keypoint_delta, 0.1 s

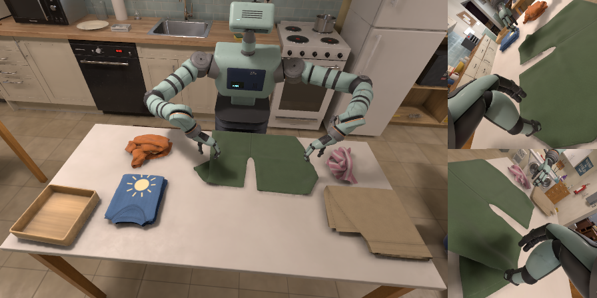R -47 673 665, 0 100 0, 96 0 -28, 46, tips 13 10 104, 18 69 105, 4 68 105. L 383 673 658, 0 100 0, 95 0 33, 47, tips 13 -10 105, 18 -69 105, 4 -69 105. Base. Camera 1610, 2 70 72, 100 -2 0

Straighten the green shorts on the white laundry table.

R499501500505499499496499501t500503500i500497500m500497500 L499501498495499499504499500t500497500i500503500m500503500 B500500500
